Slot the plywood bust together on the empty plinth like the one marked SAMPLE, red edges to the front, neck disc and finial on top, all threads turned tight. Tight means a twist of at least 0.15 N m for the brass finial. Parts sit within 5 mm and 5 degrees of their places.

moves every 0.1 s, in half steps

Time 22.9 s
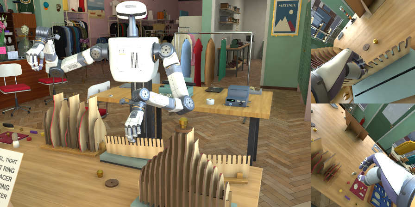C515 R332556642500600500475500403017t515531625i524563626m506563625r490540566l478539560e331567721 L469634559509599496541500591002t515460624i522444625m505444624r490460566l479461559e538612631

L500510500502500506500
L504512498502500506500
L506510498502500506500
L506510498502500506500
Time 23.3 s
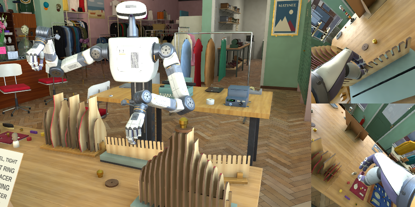C515 R332556642500600500475500403017t515531625i524563626m506563625r490540566l478539560e331567721 L470636559505600498541500591002t515460624i522444625m505444624r490460566l479461559e539612632

L506510498502500506500
L506512498502500506500
L504512498502500506500
L504510498502500504500
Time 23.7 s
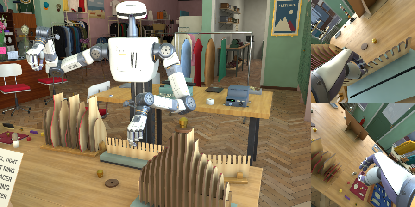C515 R332556642500600500475500403017t515531625i524563626m506563625r490540566l478539560e331567721 L471639559501600499541500591002t515460624i522444625m505444624r490460566l479461559e541612634

L502510498
L502510498
L500508500
hold
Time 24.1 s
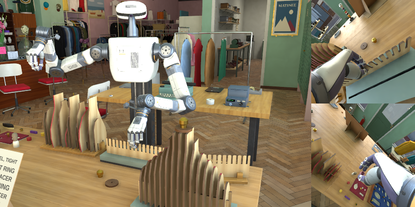C515 R332556642500600500475500403017t515531625i524563626m506563625r490540566l478539560e331567721 L471641558501600500541500591002t515460624i522444625m505444624r490460566l479461559e541613634

hold
L500492502t499497499i499502500m500503499
L500484500t500499500i500501500m500501500
L500470500t500501500i500499500m500499500
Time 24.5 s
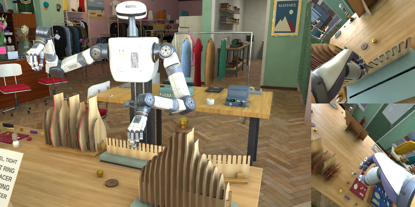C515 R332556642500600500475500403017t515531625i524563626m506563625r490540566l478539560e331567721 L471639559501600500541500591003t515462625i522444625m505444625r490460566l479461559e541613634

L500460500t500503500i500496500m500496500
L502446500t500506500i500494500m500494500
L506440498t500508499i501493500m501494500
L516438494i501497500
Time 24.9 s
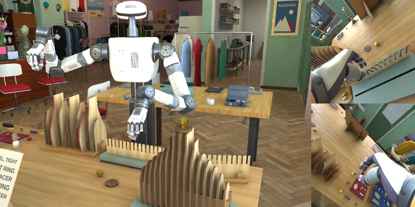C515 R332556642500600500475500403017t515531625i524563626m506563625r490540566l478539560e331567721 L472628558500600499541500591016t515468624i522437625m505437625r490460566l479461559e541611631

L530446490502498500500t500503500i501499501
L552460484502496500500m501500501
L572476478500494500500i501500500
L590490473500492500500
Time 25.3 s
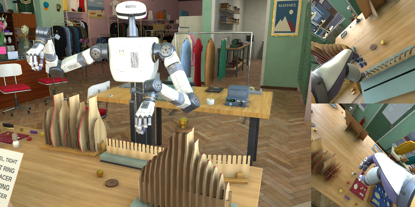C515 R332556642500600500475500403017t515531625i524563626m506563625r490540566l478539560e331567721 L483621555500600500538500593018t515470625i523437625m506437626r490460566l479461559e546607628

L600496469500492500500
L602500465500490500500
L602500459500490500500
L600500455502488500500
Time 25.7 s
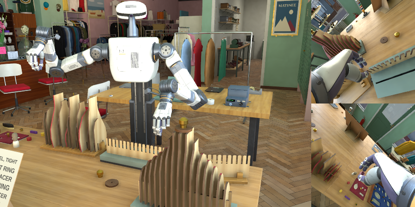C515 R332556642500600500475500403017t515531625i524563626m506563625r490540566l478539560e331567721 L504620547500600500532500595018t515470625i524437625m506437626r490460566l479461559e557603631

L600500449500488500500m500499500
L596500447500488500500
L596498445500486500500
L594498445500486500500
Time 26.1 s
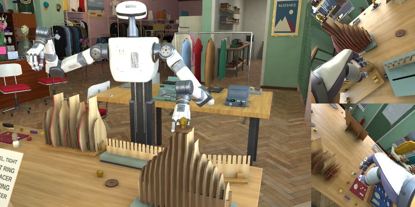C515 R332556642500600500475500403017t515531625i524563626m506563625r490540566l478539560e331567721 L523620537500600501523499597019t515470625i524437625m506436626r490460566l479461559e563599630

L596500445500486500500
L598498447498488498500
L596498451498490498500
L594500455498490500500
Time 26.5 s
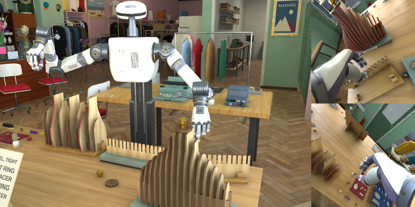C515 R332556642500600500475500403017t515531625i524563626m506563625r490540566l478539560e331567721 L543620526500600501515499599019t515470625i524437625m506436626r490460566l479461559e566594627

L584506460500490500500
L570514468
L548522476500496500500
L530524486
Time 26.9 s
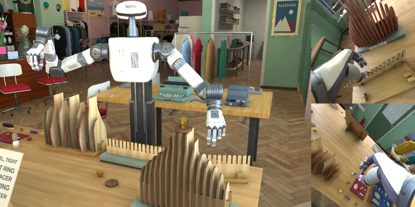C515 R332556642500600500475500403017t515531625i524563626m506563625r490540566l478539560e331567721 L556623520499600501511499599019t515470625i524437625m506436626r490460566l479461559e567590624

L514522492
L504514498
hold
hold
hold
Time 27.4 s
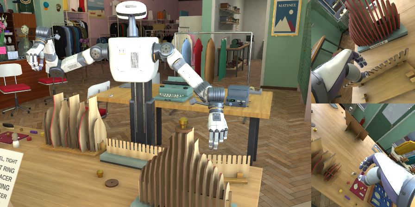C515 R332556642500600500475500403017t515531625i524563626m506563625r490540566l478539560e331567721 L557626520500600501511499599019t515470625i524437625m506436626r490460566l479461559e567590624

hold
L502520502500498498500
L504542504498498498500
L502554506
L502550504
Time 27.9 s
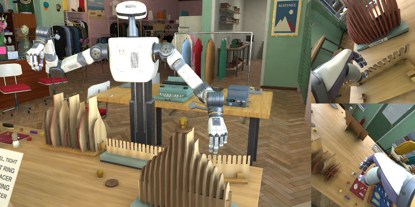C515 R332556642500600500475500403017t515531625i524563626m506563625r490540566l478539560e331567721 L557632520501600500510500599019t515470625i524437625m506436626r490460566l479461559e566593625

L500544502
L500540500
L500524500
L500508500
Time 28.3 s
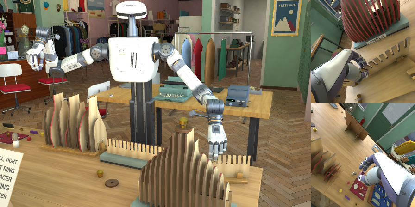C515 R332556642500600500475500403017t515531625i524563626m506563625r490540566l478539560e331567721 L557640520500600500510500599019t515470625i524437625m506436626r490460566l479461559e564595626

hold
hold
hold
Lt500496500i499502500m499503499
hold
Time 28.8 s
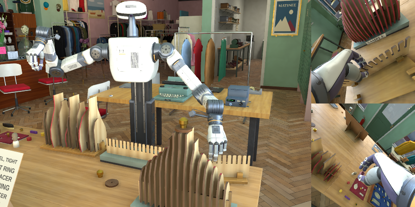C515 R332556642500600500475500403017t515531625i524563626m506563625r490540566l478539560e331567721 L557640520501600500510500599016t515468625i523438625m506437625r490460566l479461559e564595626

Lt500496500i499502500
Lt500495500i499502500m499503500
Lt500495499i499502500
Lt501494499i499502500m499503500
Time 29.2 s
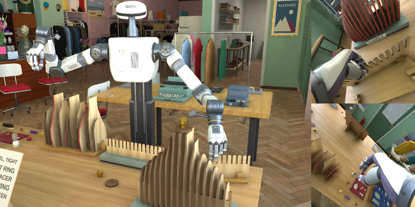C515 R332556642500600500475500403017t515531625i524563626m506563625r490540566l478539560e331567721 L557640520501600500510500599007t515462624i522440625m505441625r490460566l479461559e564595626

Lt501494499i499502500m499503499
Li500502500m499504499
Lt501495499i500503500
Lt500493498i500504499m500504498
Lt500492498i500504499
hold
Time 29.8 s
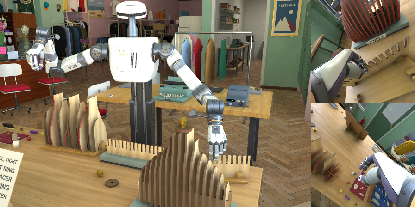C515 R332556642500600500475500403017t515531625i524563626m506563625r490540566l478539560e331567721 L557640520500600500510500599002t516459624i522442625m503442624r490460566l479461559e564595626

Lt499492498i499504499
L500494500t499493498
L500484500
L500468500
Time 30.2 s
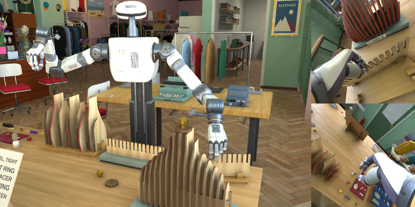C515 R332556642500600500475500403017t515531625i524563626m506563625r490540566l478539560e331567721 L557638521501600500510500600002t515459624i521442626m503442624r490460566l479461559e565594626

L500452502
L498444512
L494448526
L492462548498502500500
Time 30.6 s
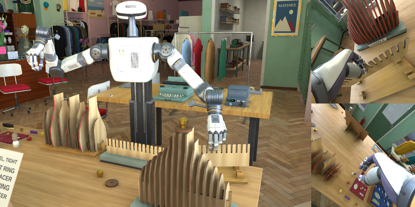C515 R332556642500600500475500403017t515531625i524563626m506563625r490540566l478539560e331567721 L557628524501600499510501599002t515459624i521442626m503442624r490460566l479461559e568593628

L488476570498504500500
L483490588496506500500
L479494596496506500500
L473498598496506498500
